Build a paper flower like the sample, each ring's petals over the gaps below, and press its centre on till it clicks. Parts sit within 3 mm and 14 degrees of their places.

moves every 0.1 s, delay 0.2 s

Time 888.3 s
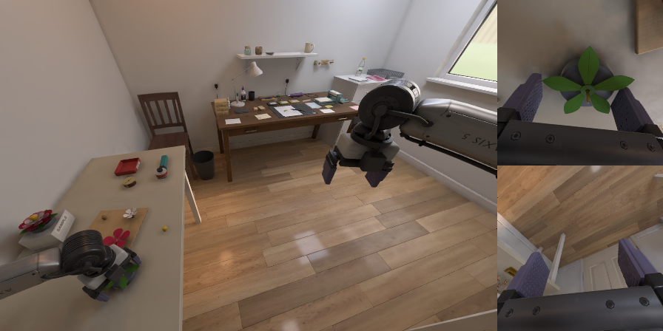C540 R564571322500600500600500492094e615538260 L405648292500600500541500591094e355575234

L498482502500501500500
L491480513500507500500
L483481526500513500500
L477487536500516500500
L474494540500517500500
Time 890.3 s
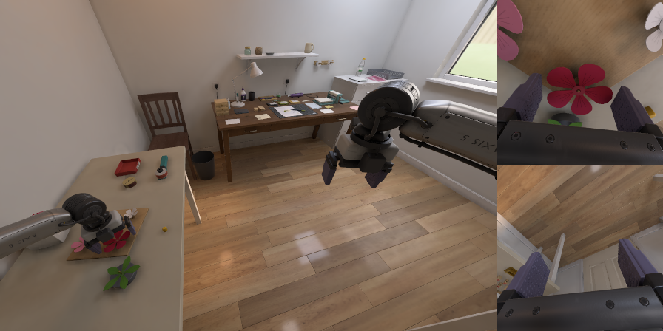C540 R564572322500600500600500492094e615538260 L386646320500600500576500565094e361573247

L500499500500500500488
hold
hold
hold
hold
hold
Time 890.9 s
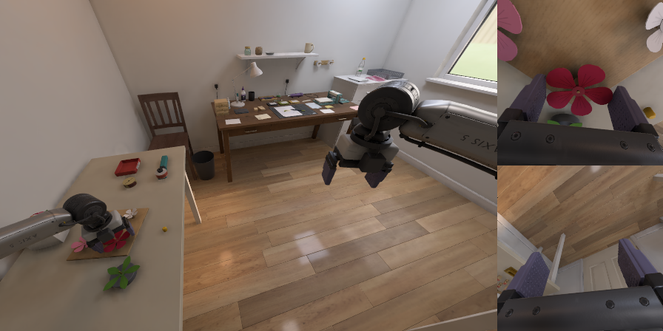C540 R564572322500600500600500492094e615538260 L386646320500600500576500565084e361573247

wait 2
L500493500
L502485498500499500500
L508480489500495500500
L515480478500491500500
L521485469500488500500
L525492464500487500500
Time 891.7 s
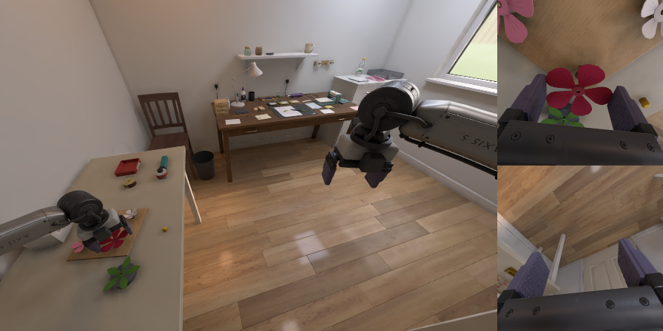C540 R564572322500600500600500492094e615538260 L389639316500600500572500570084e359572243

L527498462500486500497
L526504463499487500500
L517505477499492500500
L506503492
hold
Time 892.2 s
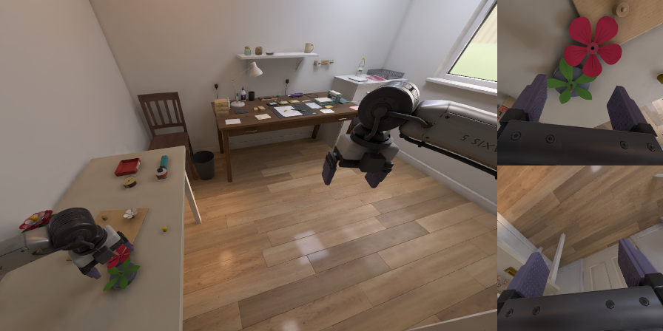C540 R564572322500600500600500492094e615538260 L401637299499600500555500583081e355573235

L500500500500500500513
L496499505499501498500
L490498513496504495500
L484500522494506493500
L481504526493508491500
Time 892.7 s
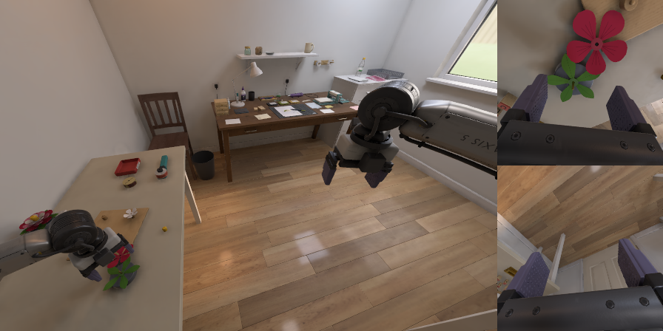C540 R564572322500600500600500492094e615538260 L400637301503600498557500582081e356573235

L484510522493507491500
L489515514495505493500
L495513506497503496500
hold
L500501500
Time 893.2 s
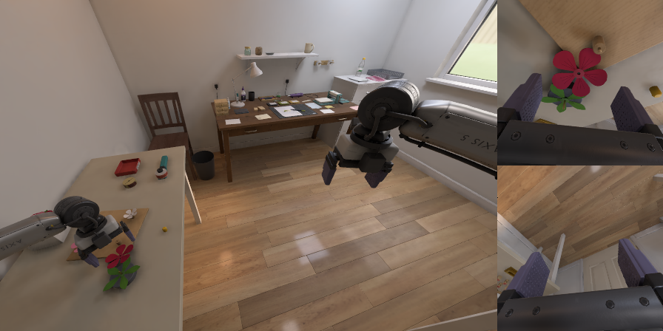C540 R564572322500600500600500492094e615538260 L393642310515598486565500576094e359574243

hold
hold
L500503500
L500509499501501500500
L501512499
L501512499
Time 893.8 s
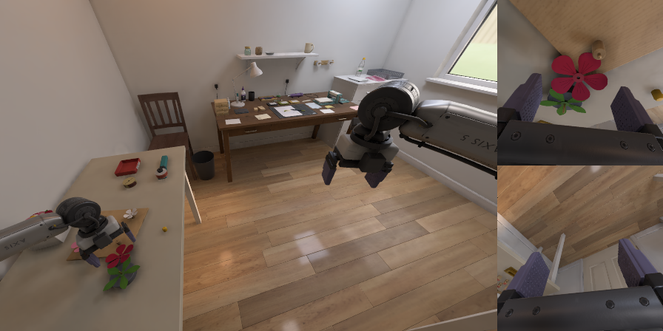C540 R564572322500600500600500492094e615538260 L393644310515598487566500576094e359575243

L501511499
L502511499
L502508499
hold
L500501500
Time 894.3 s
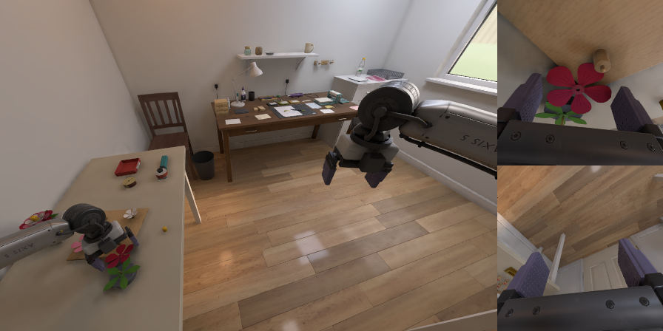C540 R564572322500600500600500492094e615538260 L394650309515598487566500575094e359576244

L500500500500500500488
hold
hold
hold
hold
hold
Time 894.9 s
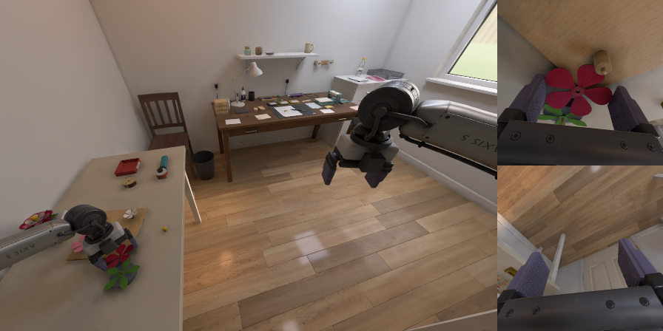C540 R564572322500600500600500492094e615538260 L394650309515598487566500575084e359576244

L500494500
L499488500
L499483500
L501481498500499501500
L507479491503496503500
L513479483505493506500
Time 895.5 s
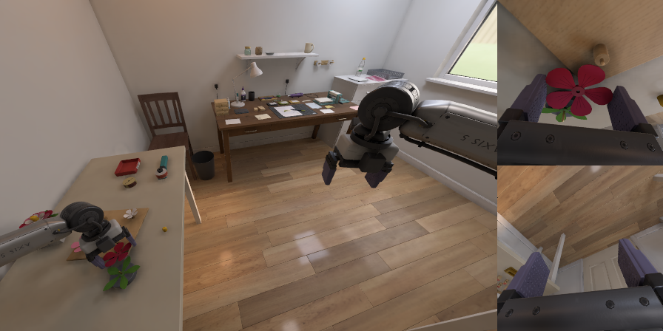C540 R564572322500600500600500492094e615538260 L394646309515598487566500575083e359575243

L519485474506491509500
L522494471506490509500
L518505476505492507500
L511511484503494505500
L505508493
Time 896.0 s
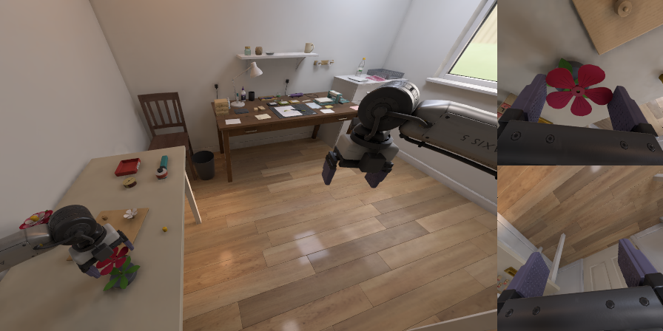C540 R564572322500600500600500492094e615538260 L402638298503600498554500584083e355575233

L502503498
hold
L500500500501500500500
hold
hold
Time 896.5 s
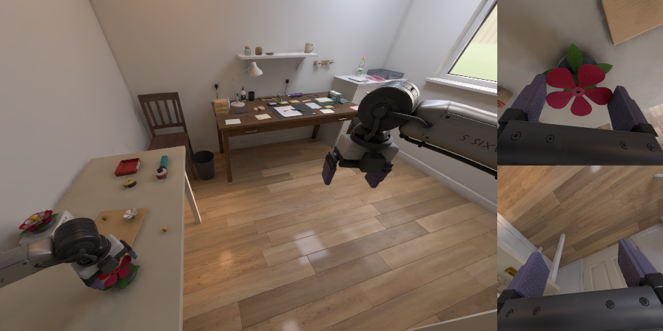C540 R564572322500600500600500492094e615538260 L404641295500600500551500586083e355575233

Re500500500 L500502500e501496501
L500504500
L500505500
L500507499499500500500
L500509500
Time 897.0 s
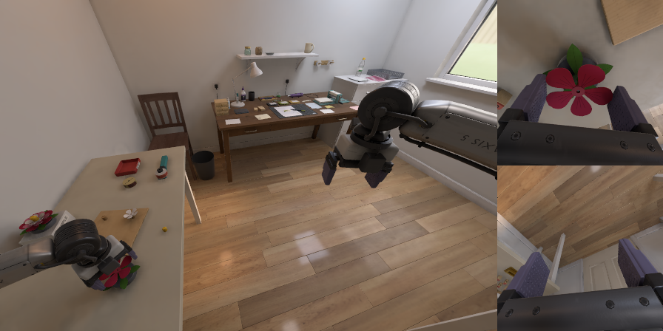C540 R564572322500600500600500492094e615538260 L404642295500600501551500586083e355574233

L500510500
L500509500
L500507500
L500504500
hold
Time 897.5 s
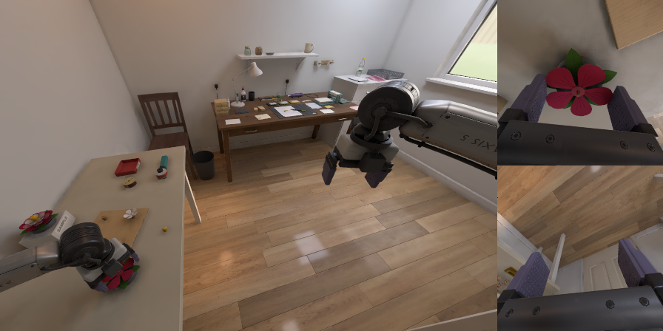C540 R564572322500600500600500492094e615538260 L404646295500600500551500586083e356575235

hold
L500500500500500500509
hold
hold
hold
hold
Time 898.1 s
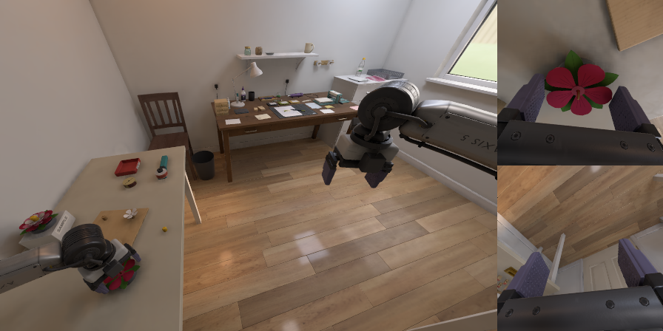C540 R564572322500600500600500492094e615538260 L404647295500600500551500586092e356575235

hold
L500492500
L497483501500499500484
L483479508500493500500
L468481516500487500500
L457486521500483500500
L451492523500482500500
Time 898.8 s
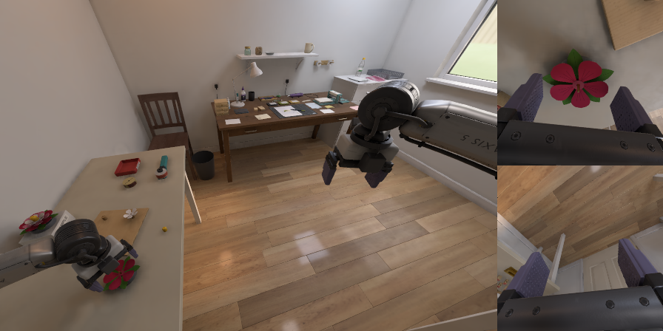C540 R564572322500600500600500492094e615538260 L402641296500600500547500588092e355575233

L450497523500482500500
L450500524500482501500
L450502524501482501500
L452505524501482500500e505497513
L460509519500485500500e507497515
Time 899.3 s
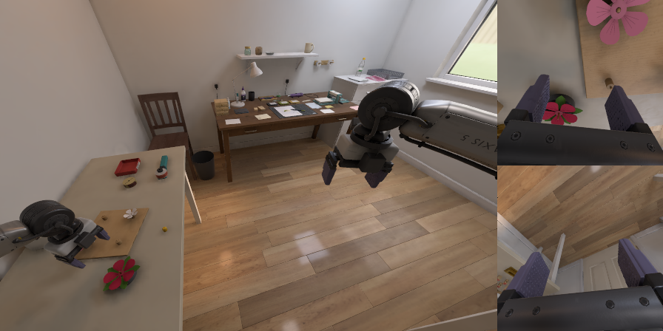C540 R564572322500600500600500492094e615538260 L376637308500600499517501599076e354575231

L471512514500490501500
L485509507
hold
hold
L500500501
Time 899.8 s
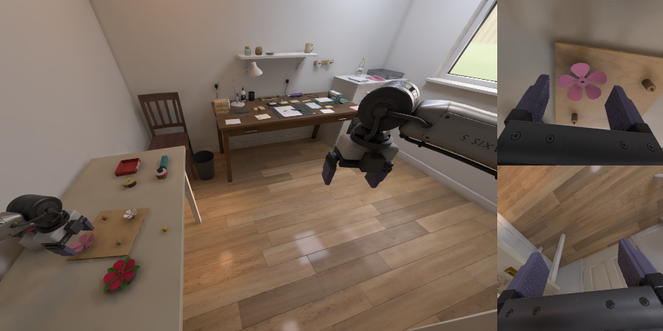C540 R564572322500600500600500492094e615538260 L358641316500600500494500600076e357574237

hold
L500501500
L500505500
L500509500
L500510500
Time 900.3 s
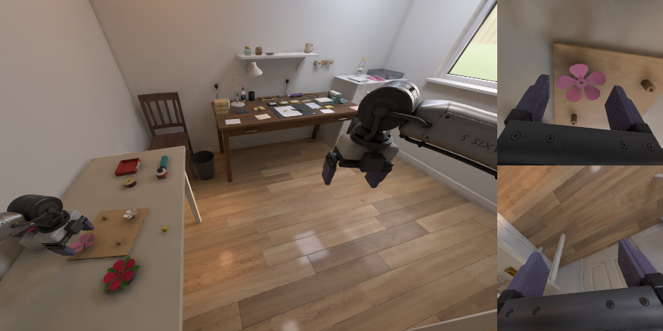C540 R564572322500600500600500492094e615538260 L358642317500600500495500600076e357574238

L500509500
L500505500
hold
hold
L500500500500499500488
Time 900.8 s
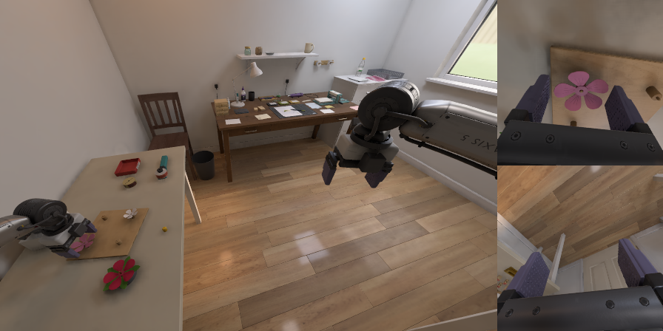C540 R564572322500600500600500492094e615538260 L358645317500600500495500600076e357575239

hold
L500500500500500500500
hold
hold
hold
hold
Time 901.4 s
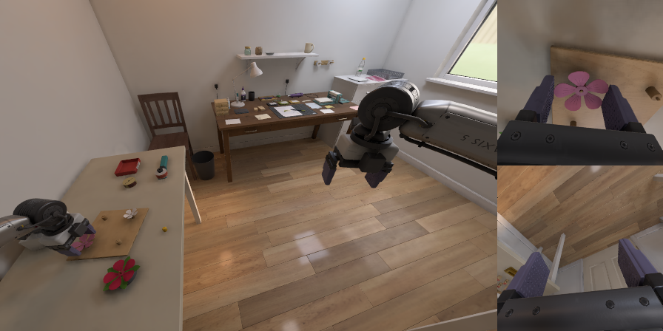C540 R564572322500600500600500492094e615538260 L358646317500600500494500600065e357575239

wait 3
L500493500
L503485499500501500500
L516480492500507500500
L531481484500513500500
L543486478500517500500
L547491476500518500500
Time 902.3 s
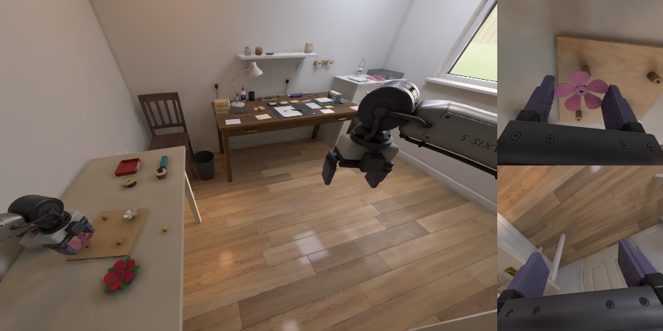C540 R564572322500600500600500492094e615538260 L363639314500600500501500600065e356574236

L549496475500519500500
L551499475499519499500
L551502474499518499500
L548505476499518500500e502499504
L540509480500515500500e503498507
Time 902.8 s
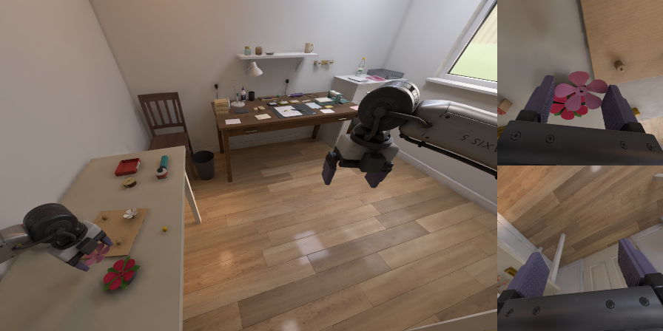C540 R564572322500600500600500492094e615538260 L388636302500600500534500594065e354575229

L529512486500510499500e504499508
L515509492500505499500
L505503497
hold
hold
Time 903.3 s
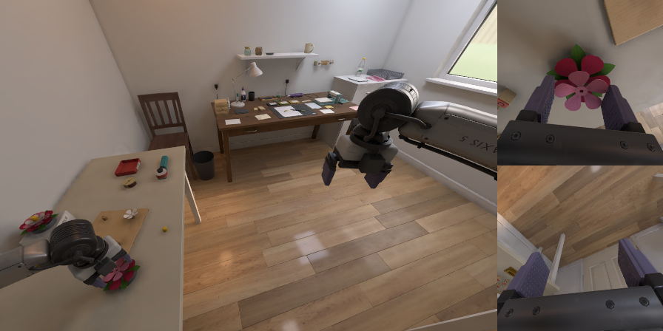C539 R561567323500600500600500491094e612533260 L401635297500600501553500585065e351569236

hold
L500502500
L500504500
L500506500
L500507500
L500507500
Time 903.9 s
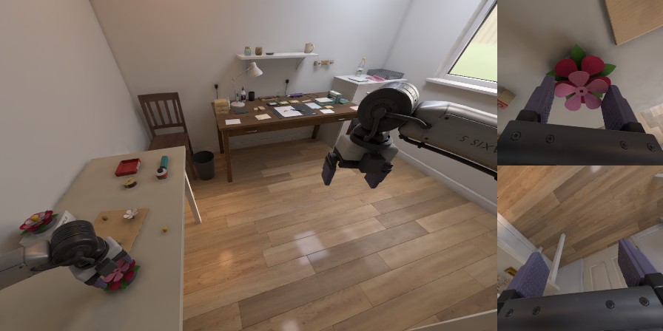C539 R561567323500600500600500491094e612533260 L401636297500600501553500585065e351570236

L500507500
L500507500
L500506500
hold
hold
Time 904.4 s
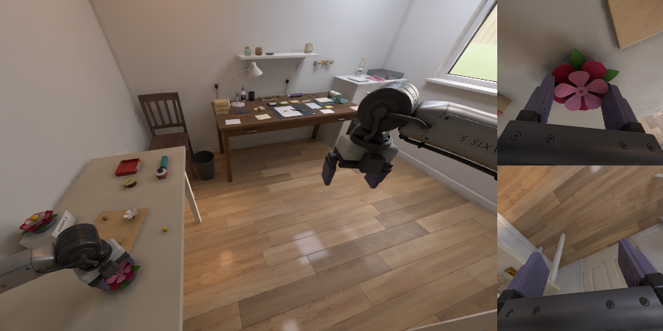C539 R561567323500600500600500491094e612533260 L401640297500600500553500585065e351570237

hold
L500500500500500500509
hold
hold
hold
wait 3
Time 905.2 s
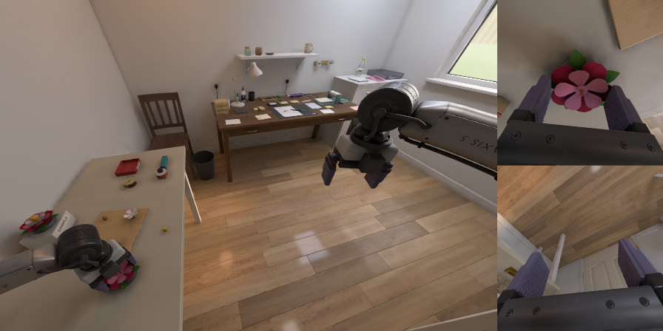C539 R561567323500600500600500491094e612533260 L401640297500600500553500585074e351570237

hold
L500495500
L499489502500500500485
L494485515500498500500
L488484531500495500500
L485487543500493500500
L484492547500493500500e513491528
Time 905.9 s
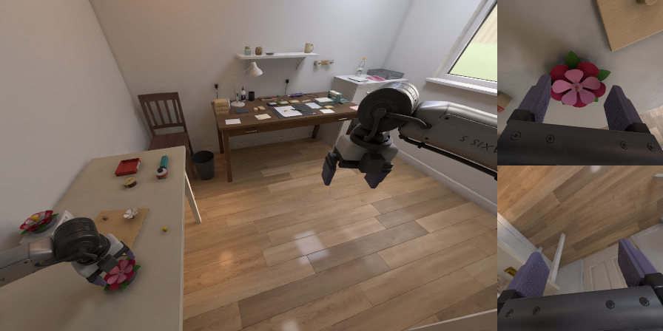C539 R561567323500600500600500491094e612533260 L398635304500600500550500587064e352569239

L482496548500493500500
L482497548500494501500
L482499548500494501500
L483501548501493500500
L482504548501493500500
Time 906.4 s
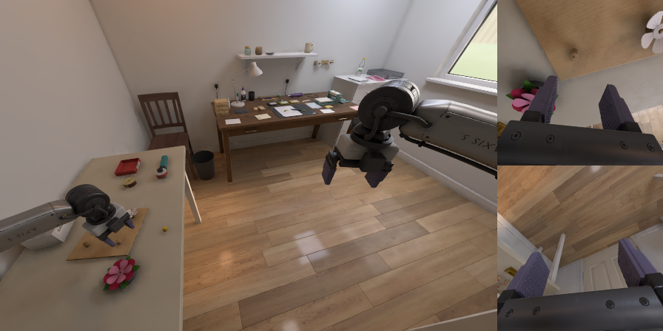C540 R564572322500600500600500492094e615538260 L393637323500600499539501592059e362571248

L483507545500494500500
L487509537500495501500
L490511526501496501500
L495509513
hold
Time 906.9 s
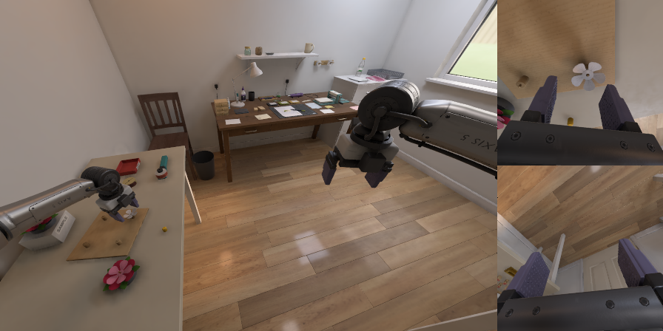C540 R564572322500600500600500492094e615538260 L384640346500600500528500596059e374574266

hold
hold
L499505500
L499509500
L499510500e502501503
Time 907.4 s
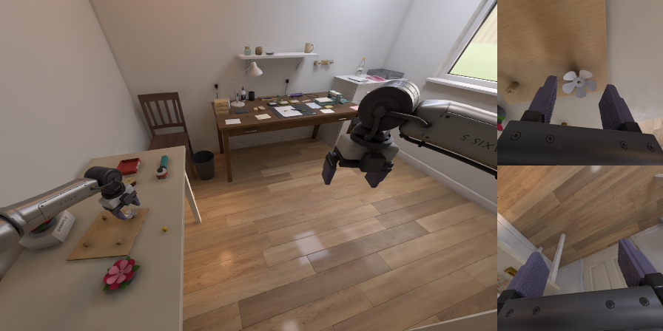C540 R564572322500600500600500492094e615538260 L383642348500600500527500596059e377575268

L500508500
L500504500
hold
hold
L500500500500500500488
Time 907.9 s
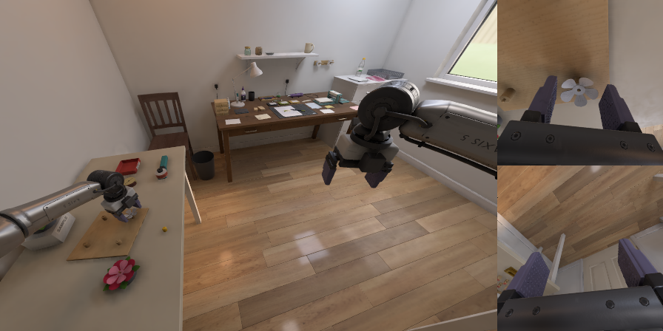C540 R564572322500600500600500492094e615538260 L383645348500600500527500596059e377576269

hold
hold
hold
hold
hold
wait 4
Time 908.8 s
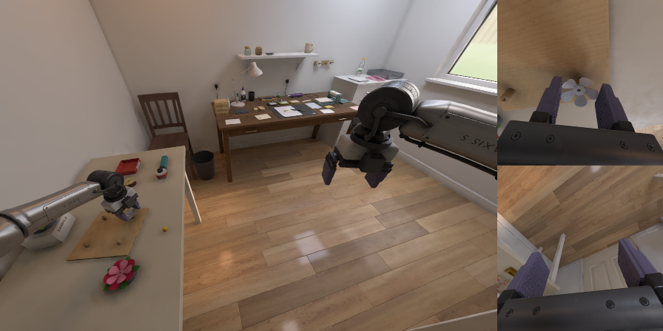C540 R564572322500600500600500492094e615538260 L383645348500600500527500596047e377576269

L500493500
L501486498
L506481485500502500500
L511481471499505500500
L514486459499507500500
L517492454500507500500
L519495452500507499500
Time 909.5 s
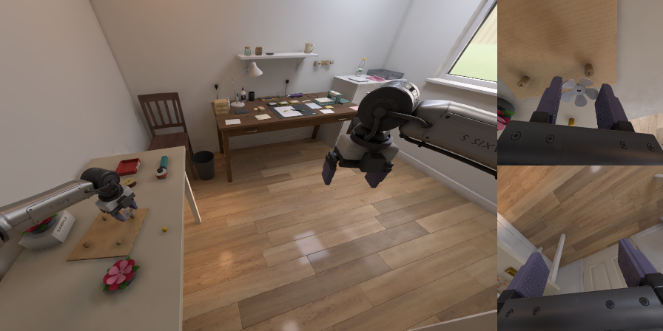C540 R564572322500600500600500492094e615538260 L386638339500600500531500595047e369571260

L519497452499507499500
L519499452499507500500
L519501452500507500500
L519504451500507500500e486503470
L518506453499506500500e488503473
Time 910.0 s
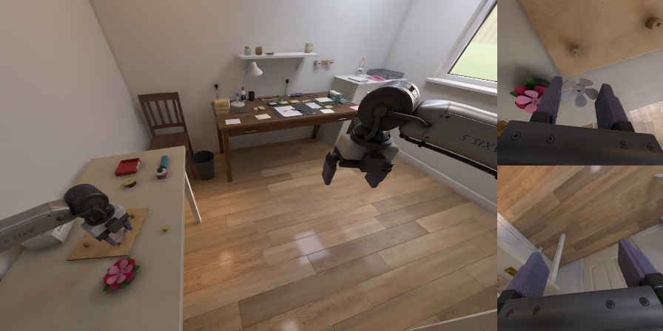C540 R564572322500600500600500492094e615538260 L396636315499600500544500590047e359572242

L515509463499505499500e492505481
L510511474499504499500e495504486
L505508486
hold
hold
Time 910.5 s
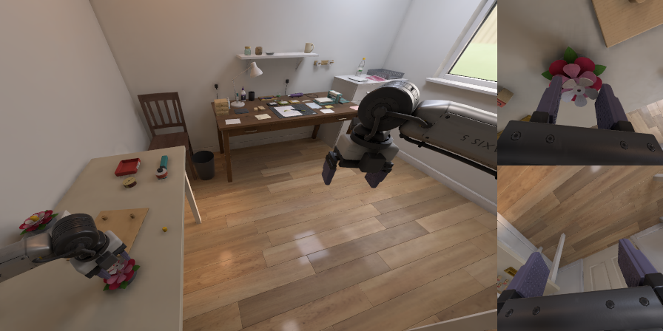C540 R564572322500600500600500492094e615538260 L404640295500600500552500586047e355574233

hold
hold
L500502500
L500504500
L500506500
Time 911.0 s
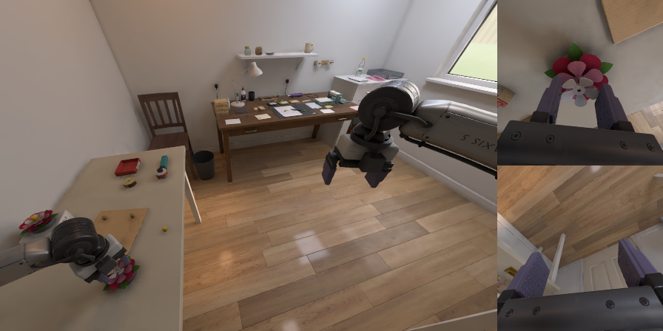C540 R564572322500600500600500492094e615538260 L404640295500600500552500586047e355574233

L500507500
L500507500
L500506500
L500504500
hold
